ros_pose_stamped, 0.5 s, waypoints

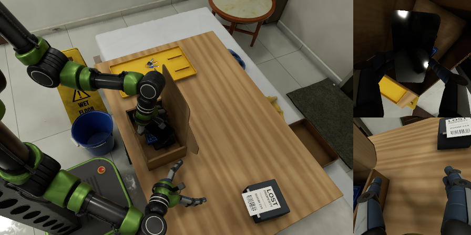R 450 -345 924, 84 11 -53, 2 -99 -17, 126, tips 0 -75 146, 12 74 147, -12 74 147. L 439 -86 932, 28 9 -95, -91 -29 -30, 67, tips 0 42 145, 12 -43 146, -12 -42 146. Base. Camera 252 -547 1775, 28 45 -85, 88 -47 4
right_pose: {position: {x: 0.4497, y: -0.3449, z: 0.9242}, orientation: {x: -0.875, y: 0.032, z: -0.476, w: 0.079}}
right_gripper: {position: 0.1261}
right_thumb: {thumb_x: 0.0000, thumb_y: -0.0748, thumb_z: 0.1456}
right_index: {index_x: 0.0115, index_y: 0.0736, index_z: 0.1467}
right_middle: {middle_x: -0.0115, middle_y: 0.0736, middle_z: 0.1467}
left_pose: {position: {x: 0.4388, y: -0.0859, z: 0.9321}, orientation: {x: -0.799, y: 0.582, z: -0.091, w: 0.120}}
left_gripper: {position: 0.0674}
left_thumb: {thumb_x: 0.0000, thumb_y: 0.0421, thumb_z: 0.1450}
left_index: {index_x: 0.0115, index_y: -0.0425, index_z: 0.1463}
left_middle: {middle_x: -0.0115, middle_y: -0.0422, middle_z: 0.1465}
base: {forward: 0.0000, left: 0.0000, turn_left: 0.000}

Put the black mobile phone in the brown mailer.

right_pose: {position: {x: 0.4498, y: -0.3450, z: 0.9241}, orientation: {x: -0.875, y: 0.032, z: -0.477, w: 0.079}}
left_pose: {position: {x: 0.4374, y: -0.0867, z: 0.8866}, orientation: {x: -0.796, y: 0.590, z: -0.057, w: 0.121}}
left_gripper: {position: 0.0530}
left_thumb: {thumb_x: 0.0000, thumb_y: 0.0326, thumb_z: 0.1445}
left_index: {index_x: 0.0115, index_y: -0.0345, index_z: 0.1458}
left_middle: {middle_x: -0.0115, middle_y: -0.0342, middle_z: 0.1460}
base: {forward: 0.0000, left: 0.0002, turn_left: 0.000}
